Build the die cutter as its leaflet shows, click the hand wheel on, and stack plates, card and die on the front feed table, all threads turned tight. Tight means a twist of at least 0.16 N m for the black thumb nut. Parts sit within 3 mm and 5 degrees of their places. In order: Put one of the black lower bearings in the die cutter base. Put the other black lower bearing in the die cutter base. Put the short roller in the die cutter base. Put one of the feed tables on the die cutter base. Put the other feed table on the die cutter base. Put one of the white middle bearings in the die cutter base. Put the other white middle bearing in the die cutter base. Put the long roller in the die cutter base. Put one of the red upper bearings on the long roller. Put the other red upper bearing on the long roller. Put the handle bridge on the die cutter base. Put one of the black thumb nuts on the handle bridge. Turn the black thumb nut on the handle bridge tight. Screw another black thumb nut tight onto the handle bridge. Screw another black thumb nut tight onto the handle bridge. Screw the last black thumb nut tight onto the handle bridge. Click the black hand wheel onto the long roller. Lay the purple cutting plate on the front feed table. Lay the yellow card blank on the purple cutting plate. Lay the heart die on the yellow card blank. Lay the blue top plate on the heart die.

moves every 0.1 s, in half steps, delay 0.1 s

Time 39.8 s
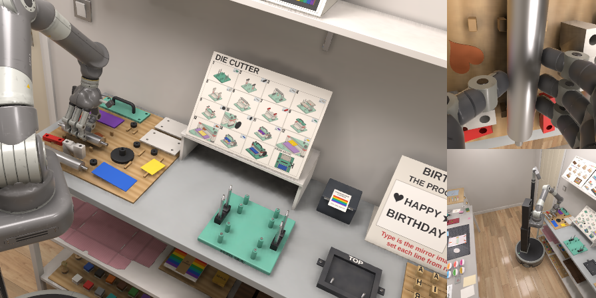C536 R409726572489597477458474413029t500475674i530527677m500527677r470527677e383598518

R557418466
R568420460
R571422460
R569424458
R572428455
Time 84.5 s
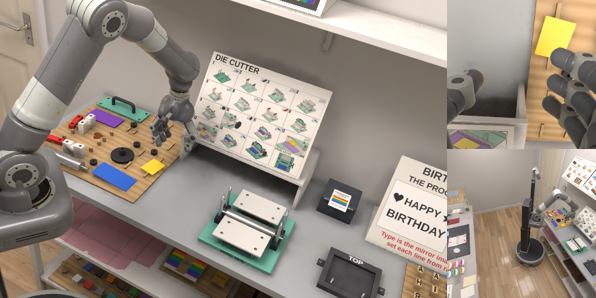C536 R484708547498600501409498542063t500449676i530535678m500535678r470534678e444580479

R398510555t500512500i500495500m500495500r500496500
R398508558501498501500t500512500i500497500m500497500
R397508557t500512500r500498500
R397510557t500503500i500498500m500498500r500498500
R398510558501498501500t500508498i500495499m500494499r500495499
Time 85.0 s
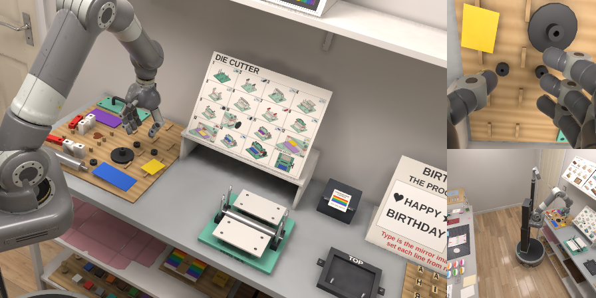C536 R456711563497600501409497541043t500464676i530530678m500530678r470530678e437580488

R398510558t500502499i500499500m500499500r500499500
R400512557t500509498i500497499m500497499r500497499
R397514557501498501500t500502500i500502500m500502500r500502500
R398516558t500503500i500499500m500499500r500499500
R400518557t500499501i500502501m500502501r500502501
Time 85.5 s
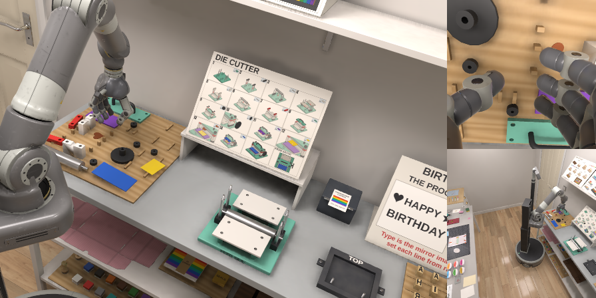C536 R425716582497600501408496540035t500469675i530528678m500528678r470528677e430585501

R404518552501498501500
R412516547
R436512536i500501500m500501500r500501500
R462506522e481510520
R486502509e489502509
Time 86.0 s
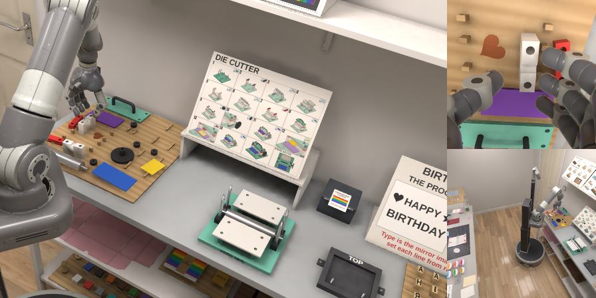C536 R407719592496600501408496539038t500468676i530529678m500529678r470529678e423591512

R496500502e497500500
Re501500499
hold
R500502500
R500516500
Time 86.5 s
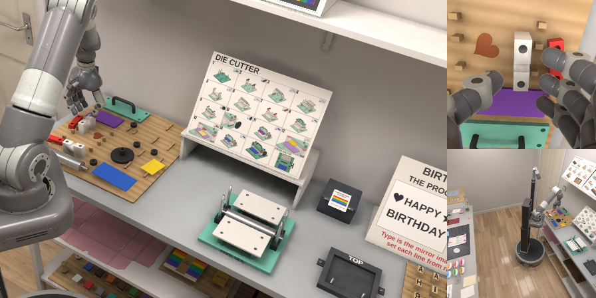C536 R407719592496600502408496539038t500468676i530529678m500529678r470529678e423591512

R500530500
R500542500
R499546499
R499536499
R500524500t500505500i500495500m500495500r500495500
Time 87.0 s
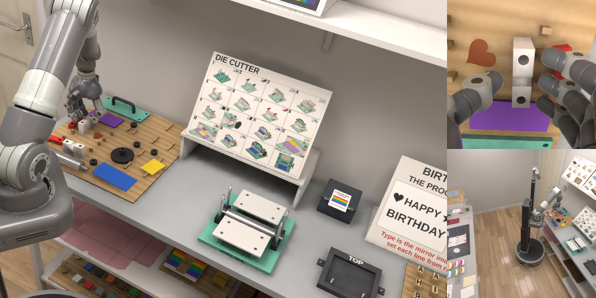C536 R406730592496600502408496539038t500468676i530529678m500529678r470529678e423596517

R500512500t500512500i500488500m500488500r500488500
R500504500i500488500m500488500r500488500
Rt500505500i500498500m500499500r500498500
Rt500503499i500499499m500499499r500499499
Rt500508497i500497498m500496498r500497498
Rt500513494i500493497m500492497r500493497
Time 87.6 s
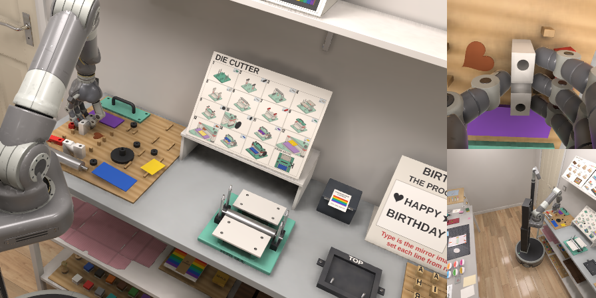C536 R406731592496600502408496539020t500477676i530521678m500521678r470521678e423597518

R500496500t500512495
R500480500t500512496i500492498m500493498r500493498
R504464496
R522452482
R541446468499500501500i500493498m500493498
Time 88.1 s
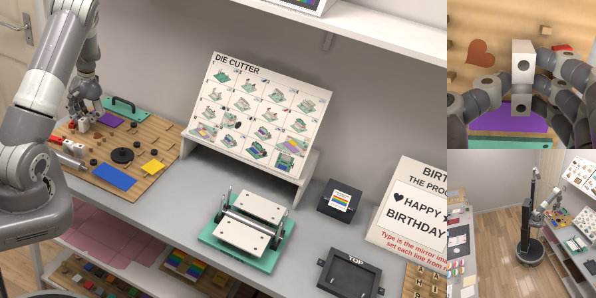C536 R407726591496600502408496539017t500479675i530519678m500519678r470520677e424593513

R561444456
R573450445
R579454440500502500500
R580458438
R583464438
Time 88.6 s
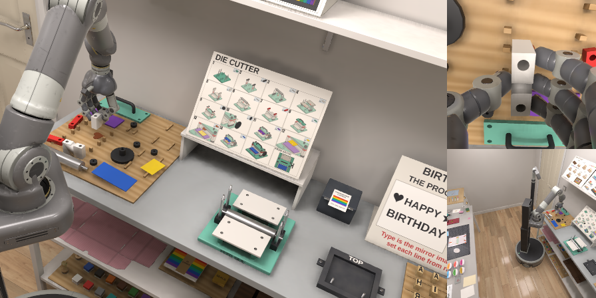C536 R426712577496600503408495539017t500479675i530519678m500519678r470519677e429581495

R584470439497502500500
R586474438
R584480437
R586484435500502500500
R586488435
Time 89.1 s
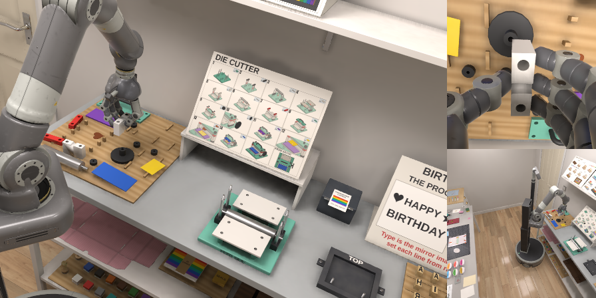C536 R449705559495600503409495540017t500479675i530519678m500519678r470519677e432575480

R586488435497502500500
R586488435497502500500
R587488437
R586488435
R587488437499502499500
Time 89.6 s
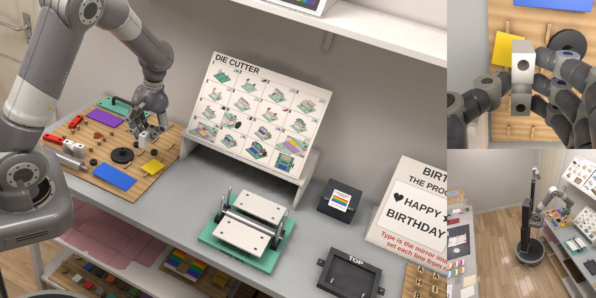C536 R473702541495600502409495541017t500479675i530519678m500519678r470519677e435573471

R587488437
R586488435500502500500
R586488435
R586488435499502499500e519506488
R584490437
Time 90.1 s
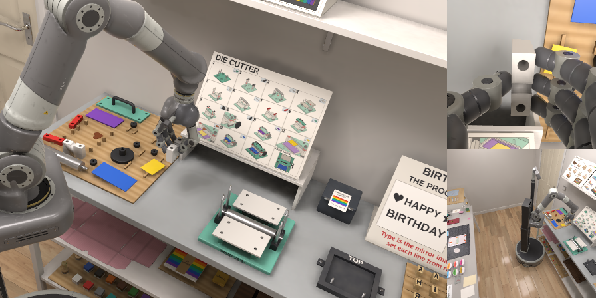C536 R497698522495600503410494543017t500479675i530519678m500519678r470519677e440574465

R584490437
R589488435500502500500
R589488435
R584492437499502499500
R583498438
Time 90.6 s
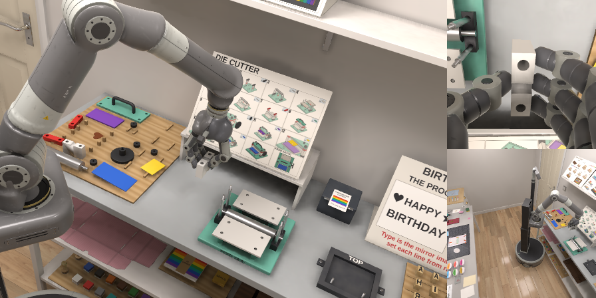C536 R521695504495600502410494544017t500479675i530519678m500519678r470519677e450578460

R575504444
R551514460500502500500
R526520481
R508512494
R501502499500500497500
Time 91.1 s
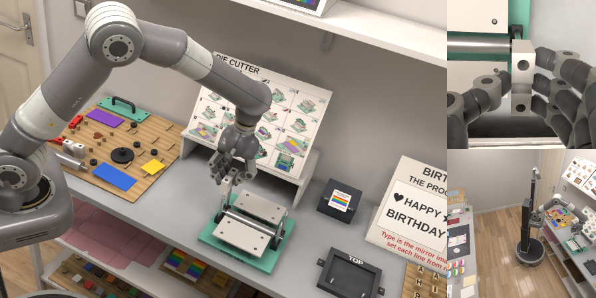C536 R535698493495600502411494545017t500479675i530519678m500519678r470519677e458583458

hold
hold
R499500501
R497504503
R497508503
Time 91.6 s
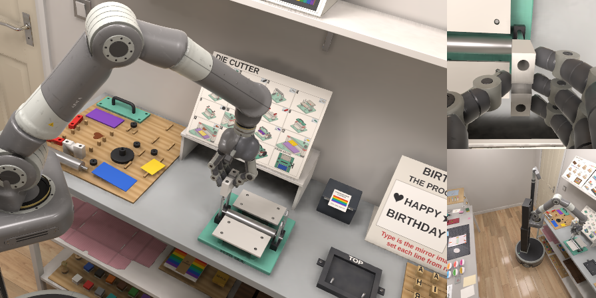C536 R535699493496600502411495545017t500479675i530519678m500519678r470519677e458583458

R499510501
R500510500
R500508500
R500508500
R500508500
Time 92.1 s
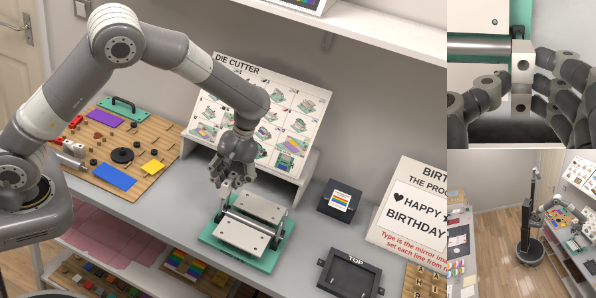C536 R535701493496600502411495545017t500479675i530519678m500519678r470519677e459584458

R500510500
R500510500
R500508500
R500508500
R500508500
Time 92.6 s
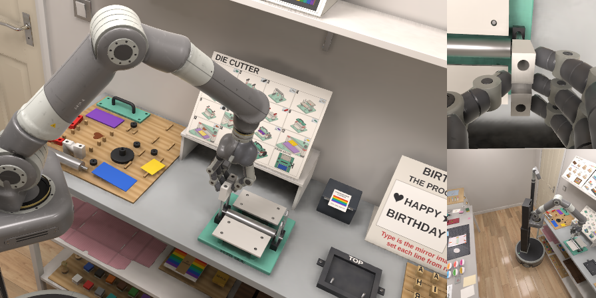C536 R535704493496600502411495545017t500479675i530519678m500519678r470519677e460584458

R500508500
R500508500
hold
hold
R500502500
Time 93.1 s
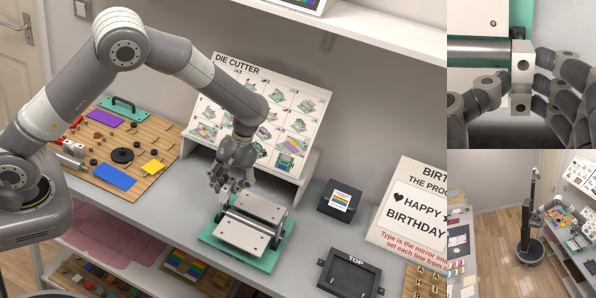C536 R535706493496600502411495545017t500479675i530519678m500519678r470519677e461585458

R499514499
R497528500
R499546501
R499556501
R500556500
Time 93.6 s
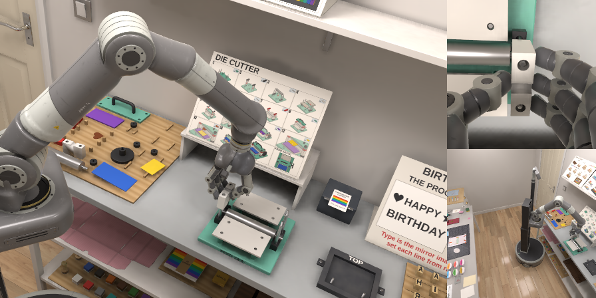C536 R535717493495600502411495545017t500479675i530519678m500519678r470519677e465588459

R500546500
R499530501
R499516501t500509497i500495498m500494498r500496499
R499508499t500503499i500498500m500498500r500499500
Rt500499500i500501500m500501500r500501500
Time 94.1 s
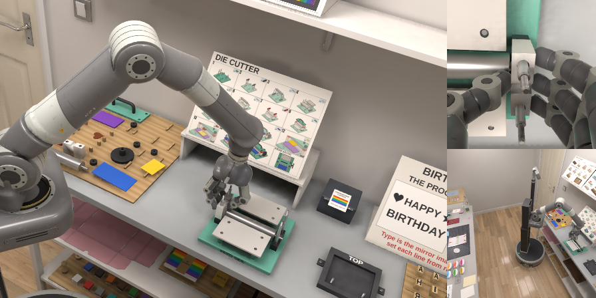C536 R535723493496600502411495545017t500478675i530519678m500519678r470519678e469592460

Rt500498500i500502500m500502500r500502500
Rt500497500i500504500m500504500r500503500
Rt500496500i500505500m500505500r500505500
Rt500495500i500505500m500505500
R500500500r500504500
R500498500
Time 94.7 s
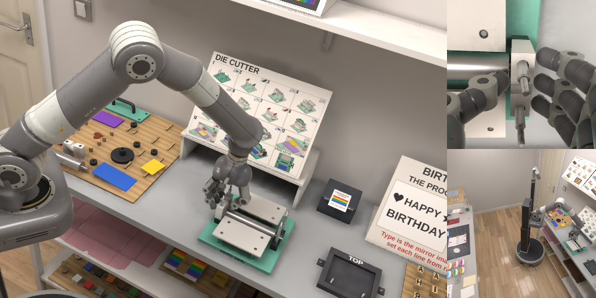C536 R535724493496600502411495545028t500473676i530525678m500525678r470525678e469592460

R500482500i500501500
R500464500500502500500t500497500i500504500m500504500r500504500
R500440500500506500500t500497500
R493426504500512500500
R463436525499520501500i500501500
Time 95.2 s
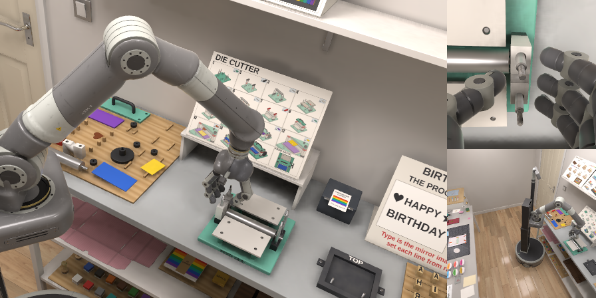C536 R534711494496600503413495549037t500469676i530529678m500529678r470529678e462586459

R429456552499530501500
R411476565500534500500
R403490568500534500500
R402496567499532501500
R403498568499530501500
